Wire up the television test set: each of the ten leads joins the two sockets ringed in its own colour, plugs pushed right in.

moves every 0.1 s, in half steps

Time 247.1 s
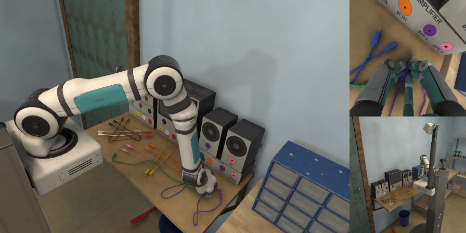C533 R556706429543577548555519419015t500484647i515495647m509512647r493514647l486492646e498561396

R497498500l490513502
R496490499r485496501
R496482499r487494500l493513501
R499470504500502500500r490493499l496512500
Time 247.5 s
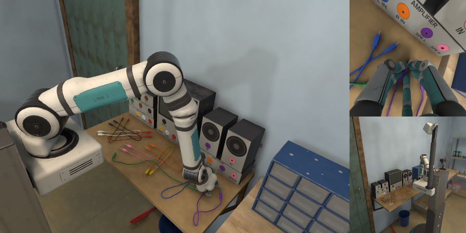C533 R556702429542577547555519419022t500484647i515495647m509512647r482518650l476496650e497558396

R503462514r495491498l501510498
R515462530501502499500r499488496l505510496
R525470546501504499500r501486495l508510495
R529484544r503485494l509510494
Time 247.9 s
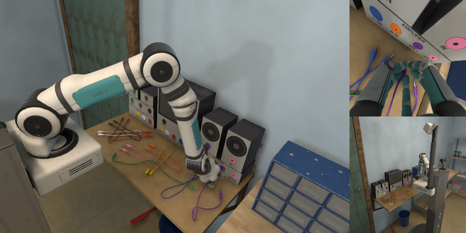C533 R560696437544577547553520418023t500484647i515495647m509512647r481518650l475497650e494553400

R525496534501502499500r504484493l511510494
R515500519r505484493l512509493
R507498510r506484492l513509493
Rr506484492l512510493
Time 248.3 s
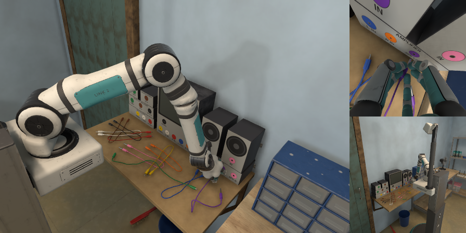C533 R564696441545576547553520418018t500484647i515495647m509512647r488515648l482494648e494555403

Rr505485492l511510493
Rr503485493l510511494
Rr502485493l509511494
Rr501484493l508512494
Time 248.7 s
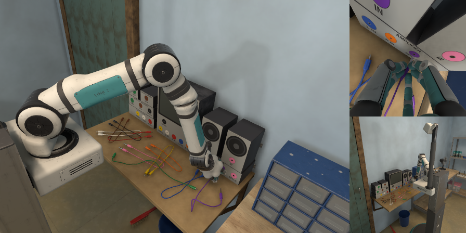C533 R564696441545576547553520418016t500484647i515495647m509512647r492514647l486493646e494555403

hold
Rl507513494
Rr499484493
Rl506514494
R501500501501498499500r498484493
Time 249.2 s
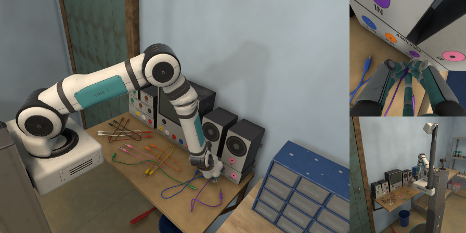C533 R564696441545576547553520418015t500484647i515495647m509512647r492514646l486493646e494555403

R504500504501494499500
R506500506l506515494
R506498506
R506498506r497483493l505515494
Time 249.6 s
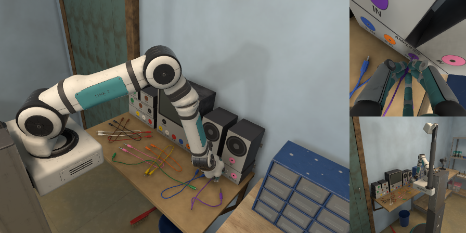C533 R565696442544576549555520419015t500484647i515495647m509512647r492514646l486493646e495556403

R504498504l505516494
R503498506
R503496506r497483493
R503496503r496483493l505517494
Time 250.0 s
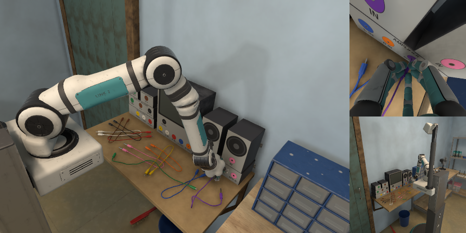C533 R567696444544576549555520419016t500484647i515495647m509512647r492514647l485493646e495557404

hold
Rr496482493
Rl506517494
hold
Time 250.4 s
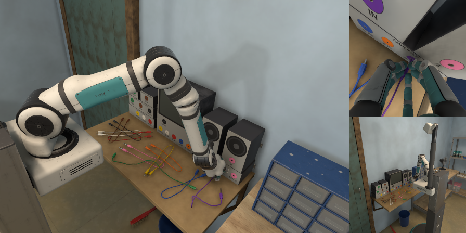C533 R567696444544576549555520419016t500484647i515495647m509512647r491514647l484494647e495557404

hold
Rr496481492l507518493
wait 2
R497496500r497480492
R499494501
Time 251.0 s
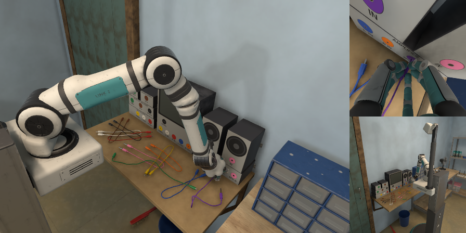C533 R567696444544576549555520419016t500484647i515495647m509512647r491514647l484494647e495557404

R500494503l508518492
R504496504r497480491l508518492
R506496506r497479491
R505498509r498479490l509519491
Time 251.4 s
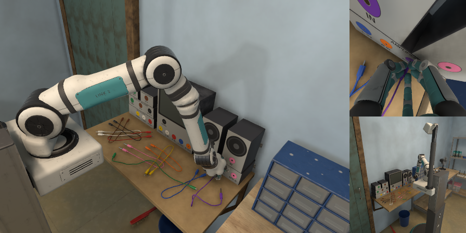C533 R568695445544576549555520419016t500484647i515495647m509512647r490514647l484494647e495557404

R505498509
R504496507
hold
Rr498478490
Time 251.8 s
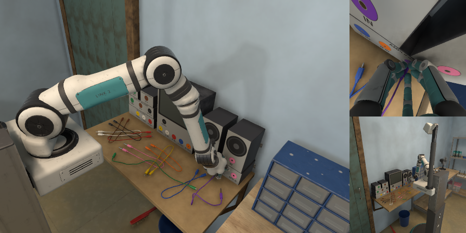C533 R569695446544576548555520419017t500484647i514496646m509512647r490514647l484494647e495557405

Rr499478489l510519490
Ri501499500
Rr499477489
Rl511519490
Rr499477489
Rr499477488l511520489
R497498500507500493500t500504500i498500501m498497500r500492497l504506497
R496498499519500482500t500506500i497501501m497496500r501497499l502502499
R494500494527502474500t500496500i504499501m502503500r499499499l499502499
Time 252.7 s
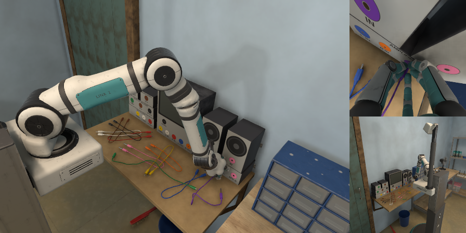C533 R568695446548570553556522420014t500487647i513495647m508511647r490515648l484494647e496559404

R495500491530502471500t500490500i508498500m505507500r496502498l495501499
R494500494529502472500t500487499i511496499m508511499r493505497l491499498
R494498494527502476500t500489500i511496500m507510500r491508498l488498498
R494496494517502483500t500493500m505507500r492508499l488498499
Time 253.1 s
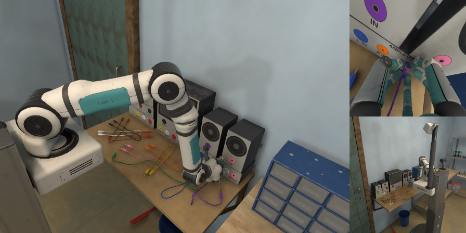C533 R568694445560546565560527425033t500475646i523493646m514519646r485519645l477493645e500568400

R494494497507500493500r496505501l494498501
Rr501501502l499499502
R494496497l502499502
R496498496
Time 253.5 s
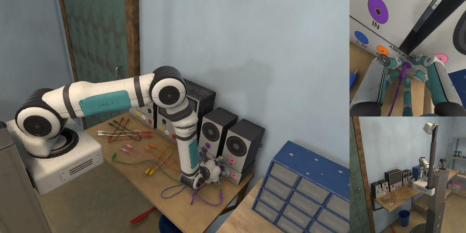C533 R567694445562542566561528426042t500472647i527491647m516523647r482524647l471491647e500569399

R496500496l502500500
R494506497
R496514499
R497518500
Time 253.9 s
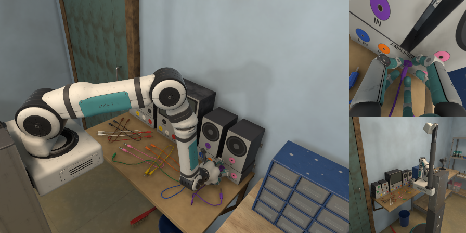C533 R567696444562542566561528426041t500472647i527491647m517523647r483523647l473491647e501571399

R497518500
R499512499t500501499i498501499m499499499r501499499l502501499
R499506499t500507497i490503496m495492496r506492496l510503496
Rt500501500i498501500m499499500r501499500l502500500
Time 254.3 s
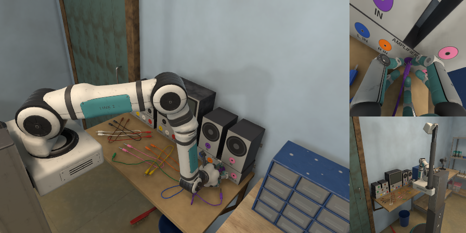C533 R567699444562542566561528426037t500474646i524492646m515521645r484521646l475492646e501574399

R499500501t500503501i497501501m499498501r502498501l503501501
R499498501i499501502m500500502r501499502l501500502
Rt500504501i496501501m498498501r502497501l503501501
Rt500505500i495502500m497497500r503496500l505502500
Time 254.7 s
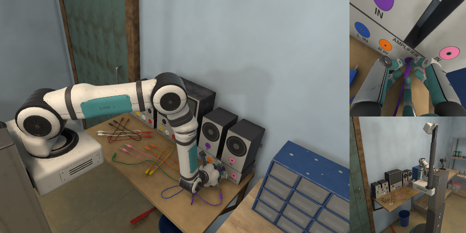C533 R567699444562542566561528426031t500477647i521493647m514519647r486519647l478493647e501574399

Rt500505500i494502500m497496500r503496500l505502500
Rt500506500i494502500m497496500r503495500l506502500
Rt500505500i494502500m497496500r503496500l506502500
Rt500505500i494502500m497496500r504495500l506502500
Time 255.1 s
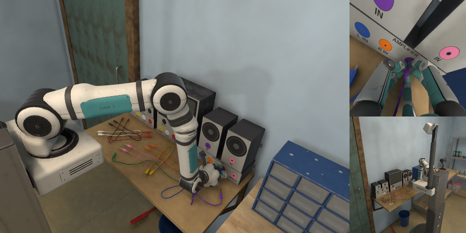C533 R567699444562542566561528426019t500484647i515495647m511515647r490514647l484495647e501574399

Rt500506500i493502499m497495500r504495499l506502499
Rt500506500i493502499m497495500r502497499l502501499
Rt500506500i498501499m497495500r500499499
Rt500502499i495501498m498498499r502497498l504501498
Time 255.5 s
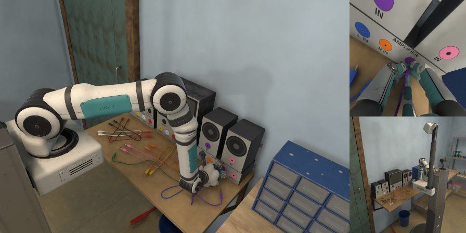C533 R567699444562542566561528426011t500488648i512496649m508511648r491513648l486496648e501574399

Rt500512492i482506488m491487490r512484489l519506489
Rt500521485i469509477m483477478r519474478l531509478
Rt500526480i463511467m479471470r522469469l536512469
Rt500525481i464511468m480472471l535512470
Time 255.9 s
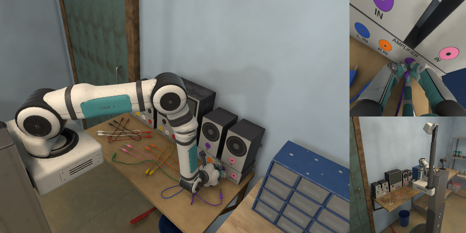C533 R567699444562542566561528426007t500490646i510497647m507509646r492511647l489496647e501574399

Ri465511469r521470470
Rt500524482
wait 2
R501500501
R506500506
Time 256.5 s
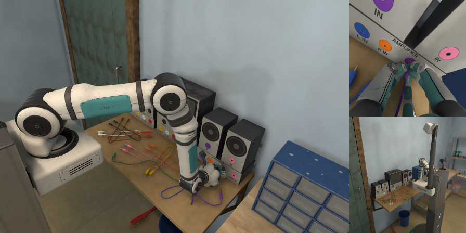C533 R567699444562542566561528426007t500491646i510498647m506509646r492511647l489496647e501575399

R508498509
R511498512
R512498513
R515498516i465510470m481472472l534513470
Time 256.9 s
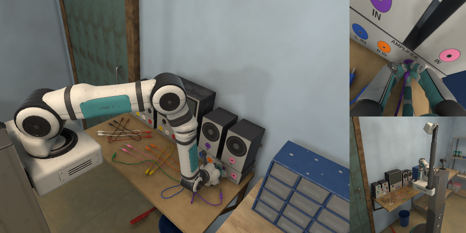C533 R568699446562542566561528426007t500491646i510498647m506510646r492511647l488496647e501575400

R517498517
R517498517
R517498517
R517498517
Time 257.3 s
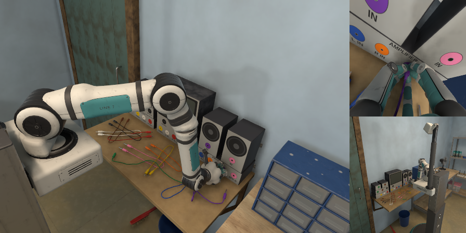C533 R570699447562542566560528426007t500491646i510498647m506510646r492511647l488496647e501576401

Ri465510469l535511470
hold
hold
R513498510
R510498507t500519487i472508478m485478480r518476479l528509479
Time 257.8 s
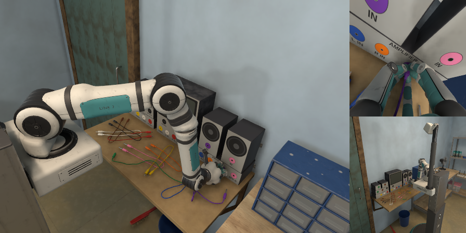C533 R570699447562542566561528426007t500491646i510498647m506510646r492511647l488496647e501576401

R506498506t500507496i490503494m494492494r507491494l510504494
R504498504t500499500i500500499m499500500r500500501l500501500
R503498503i501500500m500501500r499500500l499500500
R501498501r500500499
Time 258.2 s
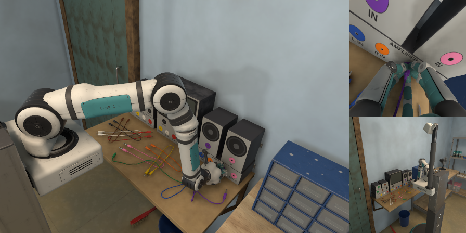C533 R570699447562542566561528426011t500489646i512497647m507511646r490513648l486495648e501575401

R500498500t500500499m500500499r500500499l500500499
R499496499t500498499i502499499m501502499r499502499l498499499
R497494497t500493499i508497499m504505499r496505499l494498499
R496490496t500487500i512495499m507509500r494508499l490497499
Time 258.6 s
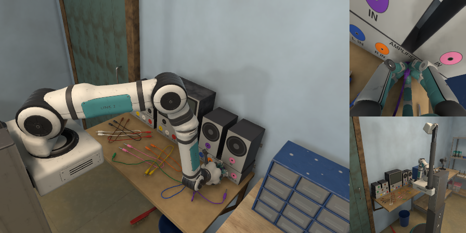C533 R570699447562542566561528426019t500484645i515496646m509514645r489516647l483494646e501575401

R493484493t500487501i513495500m508510501r494509500l489497500
R489480491t500491501
R486472488m503503501r498503501
R483462486497500503500t500500501i500500501m501500500r500499500l500500501
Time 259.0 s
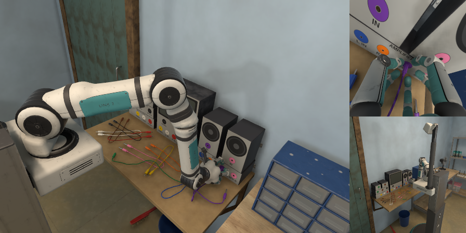C533 R567694444562543566561528425039t500473646i526492646m516522646r484523647l474491647e500570399

R473456484494500506500t500501500m500499500r501498500l501500500
R465454484491500508500
R465464487488500511500
R473478492488500511500
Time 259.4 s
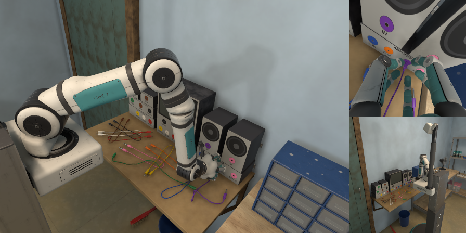C533 R561686441559552562558526423036t500474646i525492647m515521646r485521647l475492647e496557398

R486488497493500507500
hold
hold
hold
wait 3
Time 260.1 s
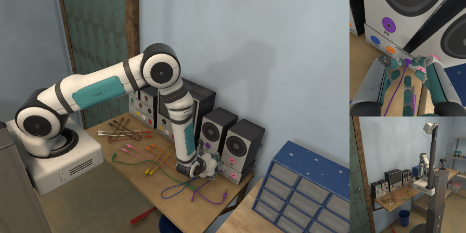C533 R560685441557554561558526423036t500474646i525492647m515521646r485521647l475492647e495554398

R493500498499498501500t500503500i496501500m498498500r502497500l503501500
R486502497494494503500t500507500i495502500m496495500r503496500l506502500
R465506492489488508500t500507500i494502500m495492500r503496500l509503500
R444514488483480514500i494502500m498496500r503495500l505502500
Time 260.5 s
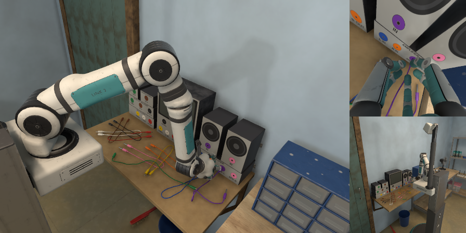C533 R554687440551561561562524425025t500481646i520494647m512516647r487517647l481494647e494552398

R427520484480474517500t500504500i494502500m497496500r503495500l505502500
R420526483477474517500t500501500i498501499m499499499r501498499l502501499
R432530485479478512500t500507497i489503494m493491495r507492495l511504495
R451532489483482511500t500501500i499500500m499499500r501499500l502501500
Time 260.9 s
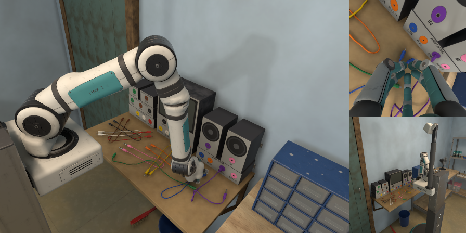C533 R539694436533575558572520434012t500486645i512496644m508511644r492512645l488496645e492548397

R470526495490488507500t500503499i495502498m497496498r503496498l505502498
R487514498494494503500t500510495i487505492m492489492r508488492l513504492
R496504499t500499501i502499501m501501502r499501501l497499501
R499500499
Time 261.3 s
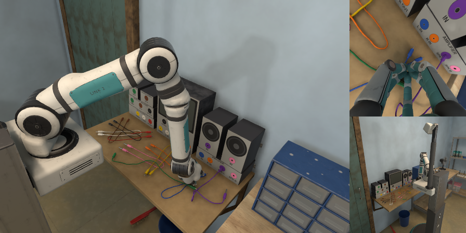C533 R536697436529578556575519436010t500487645i511496645m507510645r493510645l489496644e493550397

Rm503504503
hold
hold
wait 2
R504498510
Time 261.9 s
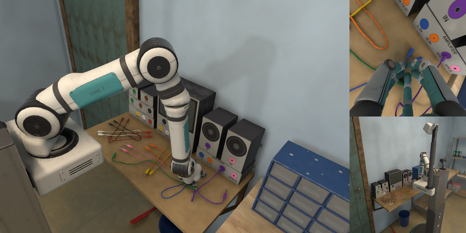C533 R536697436529578556575519436015t500484647i514495646m509513647r491512646l485495646e493550397

R508500520
R508502526
R509502527501500501500
R511502528
